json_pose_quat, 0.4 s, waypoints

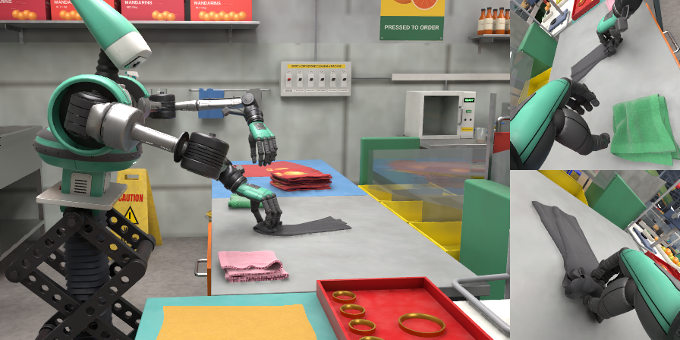R 500 -15 821, 24 -13 -96, 87 -40 27, 17, tips 15 28 125, 21 60 126, 4 60 126, -13 55 122, -28 60 109. L 492 315 955, -1 0 -100, -34 94 0, 47, tips 15 -16 124, 21 -78 125, 4 -78 126, -13 -78 122, -28 -80 109. Base. Camera 349 -1511 1240, 7 98 -17, 100 -7 0
{"right": {"position": [0.500, -0.015, 0.821], "rotation": [0.120, 0.834, 0.534, 0.067], "gripper": 0.017, "thumb": [0.015, 0.028, 0.125], "index": [0.021, 0.060, 0.126], "middle": [0.004, 0.060, 0.126], "ring": [-0.013, 0.055, 0.122], "little": [-0.028, 0.060, 0.109]}, "left": {"position": [0.492, 0.315, 0.955], "rotation": [0.004, 0.174, -0.985, 0.002], "gripper": 0.047, "thumb": [0.015, -0.016, 0.124], "index": [0.021, -0.078, 0.125], "middle": [0.004, -0.078, 0.126], "ring": [-0.013, -0.078, 0.122], "little": [-0.028, -0.080, 0.109]}, "base": [0.000, 0.000, 0.000]}

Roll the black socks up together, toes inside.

{"right": {"position": [0.503, -0.016, 0.819], "rotation": [0.119, 0.833, 0.536, 0.066], "gripper": 0.000, "thumb": [0.015, 0.038, 0.124], "index": [0.021, 0.051, 0.125], "middle": [0.004, 0.055, 0.125], "ring": [-0.013, 0.047, 0.122], "little": [-0.028, 0.051, 0.109]}, "left": {"position": [0.492, 0.314, 0.956], "gripper": 0.048, "thumb": [0.015, -0.015, 0.125], "ring": [-0.012, -0.079, 0.122]}, "base": [-0.001, -0.001, -0.001]}
